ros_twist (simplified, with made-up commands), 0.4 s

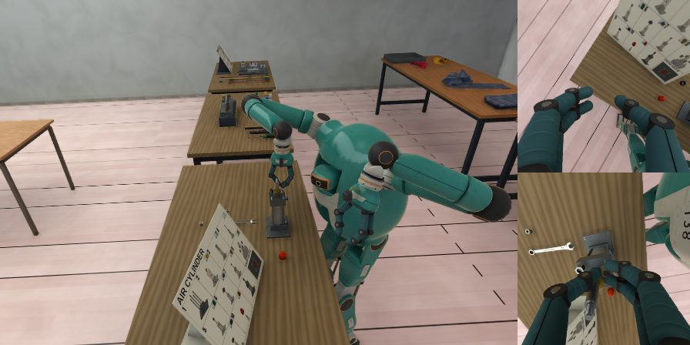R 298 -63 213, 1 -1 -100, -88 48 -1, 2, tips 0 -11 144, 12 9 146, -12 7 146. L 332 422 336, 42 8 -91, 16 -99 -2, 30, tips 0 24 146, 12 -23 147, -12 -23 147. Base. Camera 778 974 940, -30 -81 -51, -93 36 -3

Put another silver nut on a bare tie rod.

right_twist: {linear: {x: -0.001, y: 0.002, z: -0.023}, angular: {x: 0.00, y: 0.00, z: 0.00}}
right_gripper: {position: 0.000}
right_thumb: {thumb_x: 0.000, thumb_y: 0.000, thumb_z: 0.000}
right_index: {index_x: 0.000, index_y: 0.000, index_z: 0.000}
right_middle: {middle_x: 0.000, middle_y: 0.000, middle_z: 0.000}
left_twist: {linear: {x: 0.000, y: 0.000, z: 0.000}, angular: {x: 0.00, y: 0.00, z: 0.00}}
left_gripper: {position: 0.030}
left_thumb: {thumb_x: 0.000, thumb_y: 0.000, thumb_z: 0.000}
left_index: {index_x: 0.000, index_y: 0.000, index_z: 0.000}
left_middle: {middle_x: 0.000, middle_y: 0.000, middle_z: 0.000}
cmd_vel: {linear: {x: 0.000, y: 0.000}, angular: {z: 0.000}}
